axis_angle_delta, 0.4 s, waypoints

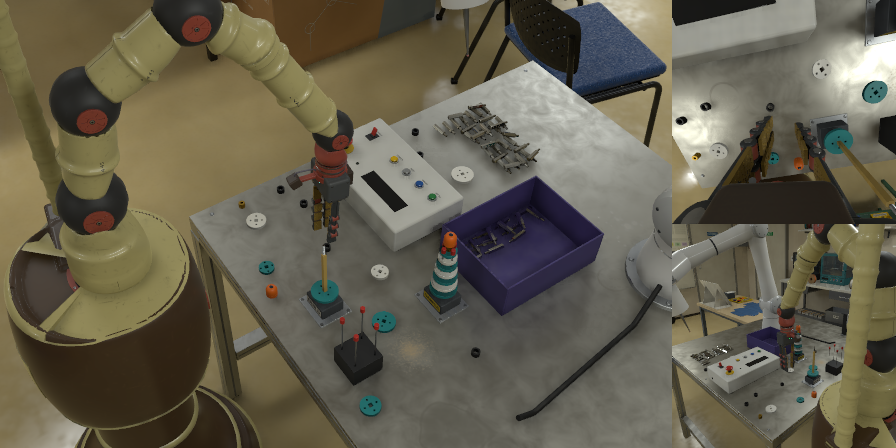R 490 -9 113, -6 -1 -100, 4 -100 1, 35. Base. Camera 39 -1154 1498, 25 62 -74, 92 -39 -1

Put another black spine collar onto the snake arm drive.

position: 1.3 3.1 -7.5; rotation: 0.13 -0.86 -0.49 3.8
